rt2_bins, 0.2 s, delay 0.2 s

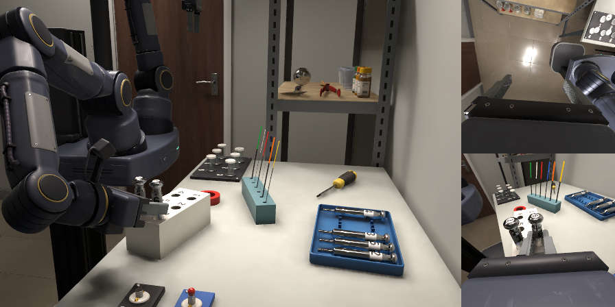R 292 -524 93, 46 82 -34, 87 -49 0, 19. L 150 468 457, 0 0 -100, 0 -100 0, 110. Base. Camera 508 -1163 362, -12 96 -25, 99 13 0

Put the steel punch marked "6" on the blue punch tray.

0 128 128 143 128 128 128 255 128 128 128 128 128 128 0 128 128 128
